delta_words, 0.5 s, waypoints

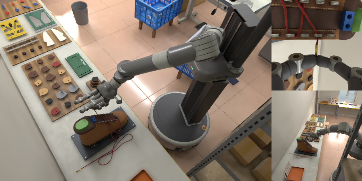R -182 942 524, -63 61 -48, -49 -79 -37, 0, tips 0 -12 158, 30 110 168, 0 7 160, -30 111 168. Base. Camera 1128, 4 82 57, 100 -5 0

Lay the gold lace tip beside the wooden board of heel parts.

R left 20 up 11 away 54 tipaway 5 ccw 2 tipright 4t500504498i500488506m500496497r500497502 B500500500
